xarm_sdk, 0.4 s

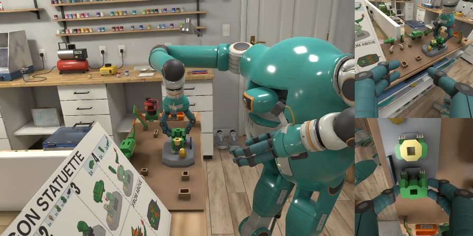R 362 -185 962, -10 -17 -98, 87 -50 0, 46, tips 0 -32 145, 12 32 146, -12 30 146. L 383 202 1062, 36 -83 -43, -91 -41 4, 50, tips 0 34 146, 12 -33 147, -12 -33 147. Base. Camera 776 667 1372, -41 -84 -36, -89 45 -5
right.set_servo_cartesian([362.4, -185.0, 961.8, -179.8, 11.4, 60.1])
right.set_gripper_position(310)
right.move_thumb(0.0, -31.8, 144.9)
right.move_index(11.5, 32.0, 146.5)
right.move_middle(-11.5, 30.5, 146.2)
left.set_servo_cartesian([383.0, 201.8, 1061.7, 174.5, -64.3, -60.7])
left.set_gripper_position(339)
left.move_thumb(0.0, 34.3, 145.7)
left.move_index(11.5, -33.1, 146.6)
left.move_middle(-11.5, -33.1, 146.6)
base.move(0.0, 0.0, 0.0)

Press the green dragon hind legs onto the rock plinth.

right.set_servo_cartesian([362.5, -184.8, 945.7, -179.7, 11.4, 60.1])
right.set_gripper_position(210)
right.move_thumb(0.0, -2.2, 134.9)
right.move_index(11.5, 7.9, 139.9)
right.move_middle(-11.5, 6.6, 139.2)
left.set_servo_cartesian([383.1, 201.7, 1061.6, 174.5, -64.3, -60.7])
left.move_thumb(0.0, 34.4, 145.9)
left.move_index(11.5, -32.9, 147.0)
left.move_middle(-11.5, -32.9, 147.0)
base.move(-0.1, 0.1, 0.0)
